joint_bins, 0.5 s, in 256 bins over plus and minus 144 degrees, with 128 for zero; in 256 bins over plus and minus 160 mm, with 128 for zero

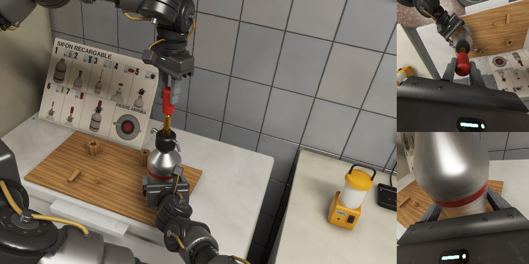R joints 59 37 -98 105 10 -18 -118, 562 -24 76, 56 77 -31, 81 -58 0, 96. L joints 129 -15 -122 58 -76 54 157, 562 -25 357, 0 0 -100, 2 100 0, 30. Torso joints 774. Base. Camera -7 -607 842, 62 52 -58, 69 -72 10

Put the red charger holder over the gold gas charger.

128 128 128 128 128 128 128 199 126 130 131 131 128 124 130 47 128 128 128 128
